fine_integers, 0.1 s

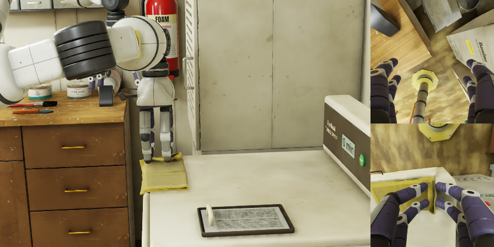R 663 -92 913, -1 -11 -99, 13 99 -11, 21, tips 29 -25 234, 29 22 233, -29 22 233, -29 -22 233. L 547 554 1008, 0 0 -100, 83 -55 0, 202, tips 29 117 235, 29 -117 234, -29 -117 234, -29 117 234. Camera 591 -1891 1471, 8 96 -25, 100 -9 -3
66331,-9230,91255,2114,31279,-1672,2096,2928,-2463,23381,2948,2192,23332,-2948,2156,23308,-2948,-2177,23320,54669,55436,100758,27694,14819,8,20170,2948,11688,23451,2948,-11690,23448,-2948,-11690,23448,-2948,11691,23447

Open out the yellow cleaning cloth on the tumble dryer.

66327,-9017,91358,2099,31283,-1575,5398,2928,-3951,23472,2948,3917,23491,-2948,3881,23467,-2948,-3899,23478,54691,55451,100723,27699,14822,5,20170,2948,11688,23451,2948,-11690,23448,-2948,-11690,23448,-2948,11691,23447
